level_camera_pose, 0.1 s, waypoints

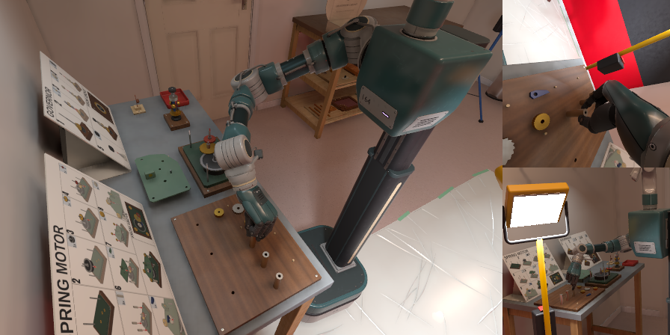R 51 614 388, -17 95 -27, 84 0 -54, 2, tips 15 34 124, 17 58 125, 7 44 65, -10 41 58, -21 41 53. Base. Camera 671, 5 70 72, 100 -7 0
R513654347483595473584500446002t500500500i500500500m500500500r500500500l500500500 B500500500

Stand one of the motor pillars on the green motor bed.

R513651347483595473584500446000t502517494i502485494m500500498r500500499l500501499
